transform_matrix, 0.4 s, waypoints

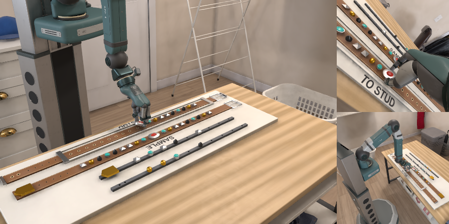R 488 -119 762, 0 -4 -100, 97 -25 1, 17, tips 15 24 124, 16 67 125, 7 45 65. Base. Camera 1165 -978 1382, -48 74 -47, 84 55 0
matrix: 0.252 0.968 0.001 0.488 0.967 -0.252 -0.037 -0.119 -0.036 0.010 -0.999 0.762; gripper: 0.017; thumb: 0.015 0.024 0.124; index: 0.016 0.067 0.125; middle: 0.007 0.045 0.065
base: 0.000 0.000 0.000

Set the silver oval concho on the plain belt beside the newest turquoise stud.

matrix: 0.261 0.965 0.001 0.487 0.965 -0.261 -0.038 -0.122 -0.037 0.011 -0.999 0.757; gripper: 0.002; thumb: 0.016 0.031 0.123; index: 0.016 0.060 0.123
